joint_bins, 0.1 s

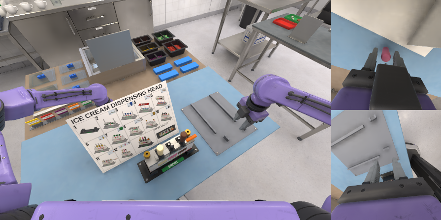R joints 117 77 58 122 -58 -99 -34, 420 -321 176, 0 0 -100, -96 -29 0, 37. L joints 102 45 45 87 -52 -66 -87, 516 285 33, -8 -8 -99, -70 71 0, 46. Torso joints 813. Base. Head 0 55. Camera 122 0 693, 57 0 -82, 0 -100 0

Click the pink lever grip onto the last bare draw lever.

128 128 128 128 128 128 128 100 128 128 128 128 128 128 128 17 128 128 128 128 128 128
